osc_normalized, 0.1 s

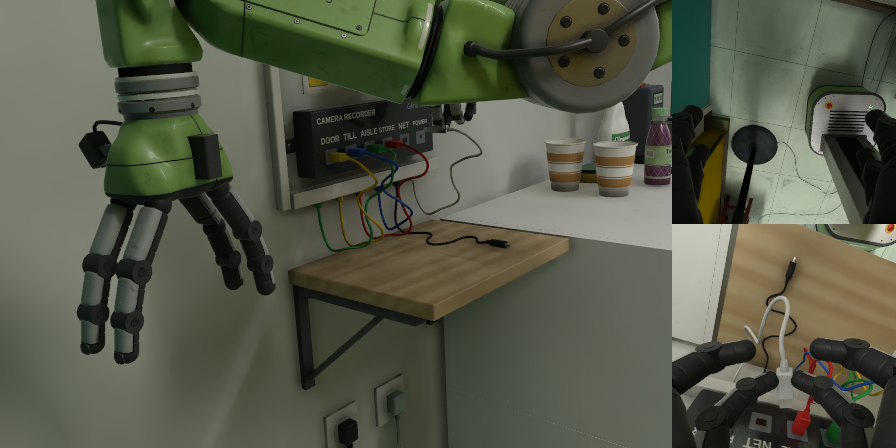R 512 -365 213, -1 0 -100, -17 98 0, 38, tips 18 -27 131, 18 27 131, -18 13 145, -18 -13 144. L 381 405 167, 0 0 -100, 0 -100 0, 126, tips 18 74 147, 18 -74 147, -18 -74 147, -18 74 147. Base. Camera -24 765 353, 56 -79 -24, -82 -56 -7

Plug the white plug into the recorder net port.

[0.058, -0.009, -0.035, -0.006, -0.011, -0.130, 0.40, 0.000, 0.000, 0.000, 0.000, 0.000, 0.000, 0.000, 0.000, 0.000, 0.000, 0.000, 0.000, 0.000, 0.000, 0.000, 0.000, 0.000, 0.000, -1.00, 0.000, 0.000, 0.000, 0.000, 0.000, 0.000, 0.000, 0.000, 0.000, 0.000, 0.000, 0.000, 0.000, 0.000, 0.000]
